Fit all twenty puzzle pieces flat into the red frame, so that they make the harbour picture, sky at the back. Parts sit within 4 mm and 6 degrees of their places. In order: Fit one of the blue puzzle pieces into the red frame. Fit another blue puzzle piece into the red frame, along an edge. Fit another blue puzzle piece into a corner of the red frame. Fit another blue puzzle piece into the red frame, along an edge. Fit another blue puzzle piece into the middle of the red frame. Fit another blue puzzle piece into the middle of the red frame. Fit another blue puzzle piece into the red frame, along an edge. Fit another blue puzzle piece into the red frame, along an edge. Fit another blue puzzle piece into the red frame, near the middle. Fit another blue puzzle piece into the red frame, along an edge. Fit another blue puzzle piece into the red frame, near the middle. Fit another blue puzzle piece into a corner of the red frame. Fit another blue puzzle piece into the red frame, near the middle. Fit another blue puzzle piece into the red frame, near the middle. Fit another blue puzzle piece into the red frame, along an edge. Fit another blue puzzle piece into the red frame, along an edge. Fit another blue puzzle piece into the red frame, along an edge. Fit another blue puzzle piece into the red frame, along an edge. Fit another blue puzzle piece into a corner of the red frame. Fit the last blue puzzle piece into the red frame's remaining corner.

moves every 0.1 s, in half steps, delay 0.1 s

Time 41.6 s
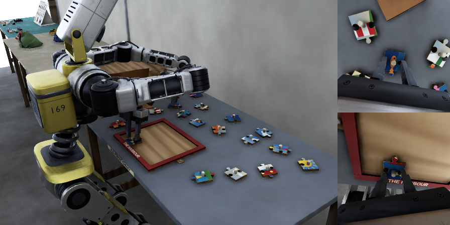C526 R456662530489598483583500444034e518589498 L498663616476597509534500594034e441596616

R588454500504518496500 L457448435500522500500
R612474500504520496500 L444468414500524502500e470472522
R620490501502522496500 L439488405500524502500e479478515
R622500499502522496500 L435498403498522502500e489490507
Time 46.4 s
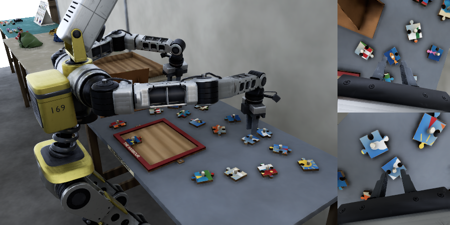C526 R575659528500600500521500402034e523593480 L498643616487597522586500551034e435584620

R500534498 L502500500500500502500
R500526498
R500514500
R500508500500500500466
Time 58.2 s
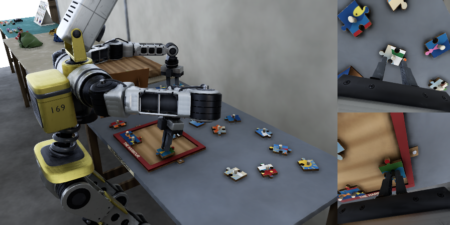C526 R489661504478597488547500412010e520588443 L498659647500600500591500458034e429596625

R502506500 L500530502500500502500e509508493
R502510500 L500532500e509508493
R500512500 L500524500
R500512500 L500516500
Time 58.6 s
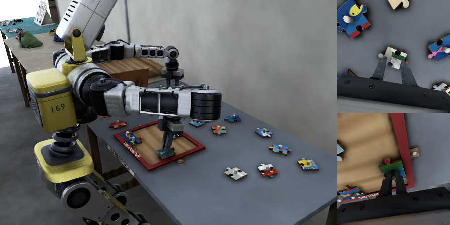C526 R489662504477597488547500412010e520588444 L498663647500600500591501458034e431597624

R500510500
R500508500 L500502500
hold
hold
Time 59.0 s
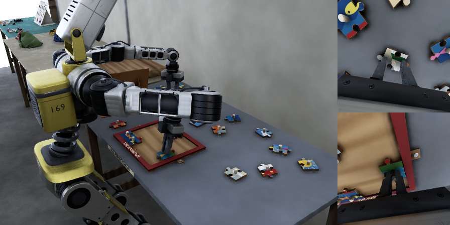C526 R489664504478597488547500412010e520589444 L498665647500600500591500458034e431598623

hold
R500502500500500500524 L500500500500500500466
R500496500 L500496500500496500500
R502472500502502498500 L500470498500480500500
R510448497502504496500 L501442490500462500500
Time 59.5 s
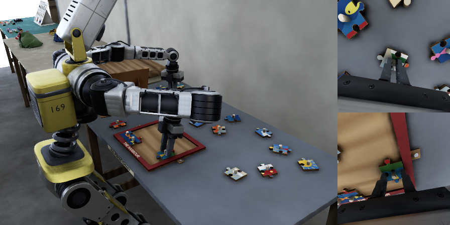C526 R489664504478597488547500412034e520589444 L498665647500600500591500459010e431598623

R541444487502506494500 L503436454500442498500
R578454476503508492500 L506450412500428500500e477468514
R602472469503510492500 L506470384500420500500e489474507
R613488466505510492500 L505488372500416502500
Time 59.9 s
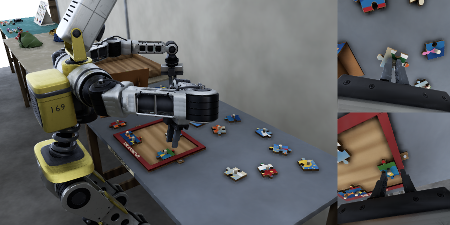C526 R498653501481598491543500410034e517585435 L498654637501600501600499498010e427592626

R615498466505508492500 L504498368498416502500
R617502464503508492500 L504502366498416500500
R619502465501508490500 L500502366498416500500e525492484
R617502464503508490500 L494500367498416500500
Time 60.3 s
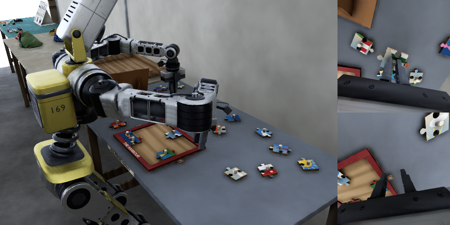C526 R523652493486599495536501407034e512586427 L499652609500600501582499557010e429590625

R617502464503510490500e504496506 L487500369500416500500
R617502466503510490500e509494515 L481500368500416500500
R619502467503508490500 L477502370498414500500
R617504466503508490500 L477500370498414500500
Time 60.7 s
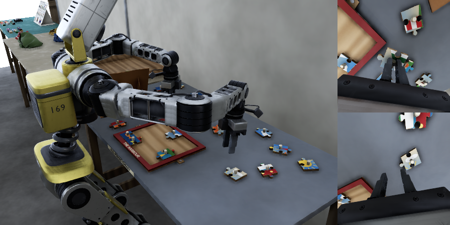C526 R548652485492600498530501404034e512586427 L496652580500600501533499594010e437588620

R610512470501508490500 L475500370498416502500
R598524473501508490500 L475502372498416502500
R570530481501506492500 L477508380498420500500e553500438
R543530489 L480512390500426500500
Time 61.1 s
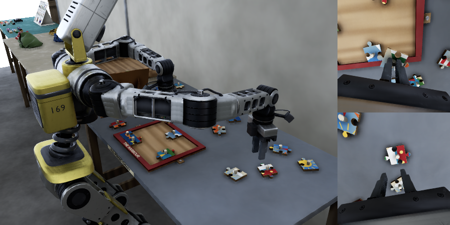C526 R572654477498600500524500403034e516587434 L490652552500600500470500596010e447589609

R520520497500502496500 L484518419500442500500
R508510501 L490524449498462500500
L496532476498480498500
L499538492
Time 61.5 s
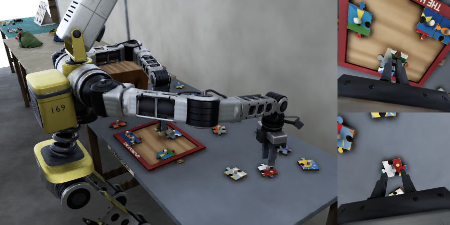C526 R578659476500600500522500402034e518589437 L486656534500600500433500575010e455591598

L500526500
hold
hold
hold
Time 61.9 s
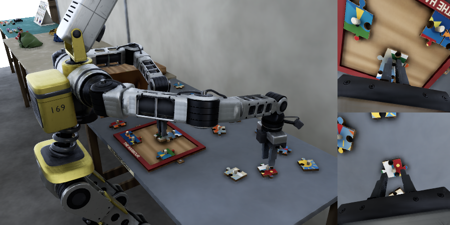C526 R578659476500600500522500402034e518589437 L486661533500600500431500572010e456594597

R500516500 L502504502
R500530500 L504506502500498500500
R500532500 L502506502
R500524500
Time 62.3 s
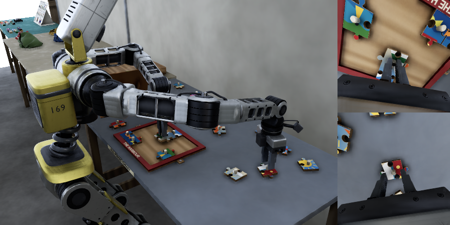C526 R578663476500600500522500402034e518590438 L487662533500600500430500572010e456594597

R498516500 L498500500
R500508500 L498500498
hold
L502502498
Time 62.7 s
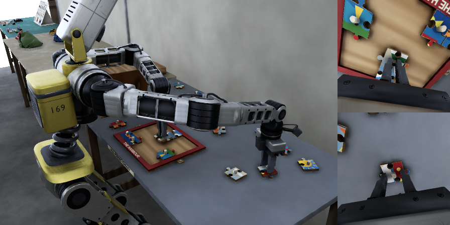C526 R578666476500600500522500402034e518592439 L486662533500600500430500572010e456595597

L502504500
L500506502
L500510502
L500510500
